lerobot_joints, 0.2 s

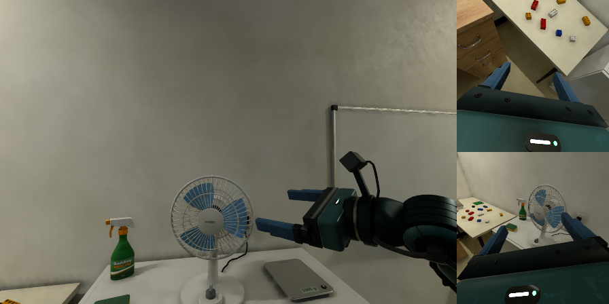R joints 49 63 -4 132 -113 61 11, 457 -237 1160, 89 45 -7, 45 -84 30, 110. L joints -10 62 51 132 -127 104 36, 361 509 974, 63 37 -68, 50 -86 0, 87. Torso joints 254. Base. Head -17 -2. Camera 115 -26 1258, 96 -30 3, -30 -96 0
{"right_j1.pos": 48.6, "right_j2.pos": 62.8, "right_j3.pos": -3.6, "right_j4.pos": 132.2, "right_j5.pos": -112.7, "right_j6.pos": 60.8, "right_j7.pos": 11.2, "right_grip.pos": 100, "left_j1.pos": -9.8, "left_j2.pos": 61.5, "left_j3.pos": 50.8, "left_j4.pos": 132.3, "left_j5.pos": -127.3, "left_j6.pos": 103.5, "left_j7.pos": 36.4, "left_grip.pos": 79, "t1.pos": 254.5, "forward.pos": 0.0, "left.pos": 0.0, "turn_left.pos": 0.0, "pan.pos": -17.2, "tilt.pos": -1.6}

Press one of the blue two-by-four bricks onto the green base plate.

{"right_j1.pos": 48.4, "right_j2.pos": 62.9, "right_j3.pos": -3.4, "right_j4.pos": 132.3, "right_j5.pos": -112.6, "right_j6.pos": 60.7, "right_j7.pos": 11.2, "right_grip.pos": 100, "left_j1.pos": -9.8, "left_j2.pos": 61.4, "left_j3.pos": 51.0, "left_j4.pos": 132.5, "left_j5.pos": -127.3, "left_j6.pos": 103.6, "left_j7.pos": 36.4, "left_grip.pos": 79, "t1.pos": 254.5, "forward.pos": 16.3, "left.pos": 11.1, "turn_left.pos": -1.4, "pan.pos": -17.2, "tilt.pos": -1.6}
